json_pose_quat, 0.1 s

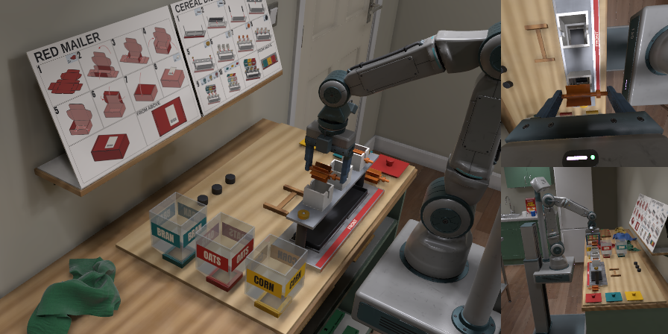R 352 54 240, 1 -1 -100, -100 -2 -1, 85. Base. Camera -115 1111 967, 46 -71 -54, -82 -57 4
{"arm": {"position": [0.352, 0.054, 0.240], "rotation": [0.001, 0.715, -0.699, 0.005], "gripper": 0.085}, "base": [0.000, 0.000, 0.000]}

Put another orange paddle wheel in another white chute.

{"arm": {"position": [0.351, 0.057, 0.235], "rotation": [0.000, 0.715, -0.699, 0.002], "gripper": 0.079}}
